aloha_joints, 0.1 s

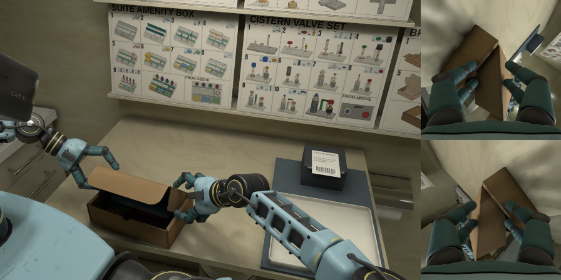R joints 72 66 -81 121 -80 36 3, 462 -77 94, 28 75 -60, -64 -32 -70, 46, tips 19 -31 131, 19 31 131, -19 33 131, -19 -33 131. L joints 94 73 -105 114 -50 40 -26, 469 148 96, 22 -77 -60, 63 -35 69, 46, tips 19 31 131, 19 -31 131, -19 -32 131, -19 32 131. Torso joints 658. Base. Camera -126 -350 690, 79 28 -55, 35 -94 2
[1.638, 1.283, -1.827, 1.992, -0.880, 0.696, -0.460, 0.41, 0.019, 0.031, 0.131, 0.019, -0.031, 0.131, -0.019, -0.032, 0.131, -0.019, 0.032, 0.131, 1.250, 1.152, -1.414, 2.113, -1.394, 0.637, 0.060, 0.41, 0.019, -0.031, 0.131, 0.019, 0.031, 0.131, -0.019, 0.033, 0.131, -0.019, -0.033, 0.131, 0.658, 0.000, 0.000, 0.000]

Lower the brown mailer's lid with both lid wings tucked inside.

[1.602, 1.307, -1.828, 2.019, -0.888, 0.622, -0.524, 0.41, 0.019, 0.031, 0.131, 0.019, -0.032, 0.131, -0.019, -0.033, 0.131, -0.019, 0.032, 0.131, 1.227, 1.160, -1.427, 2.127, -1.447, 0.578, 0.048, 0.42, 0.019, -0.030, 0.131, 0.019, 0.031, 0.131, -0.019, 0.032, 0.131, -0.019, -0.031, 0.132, 0.658, 0.000, 0.000, 0.000]
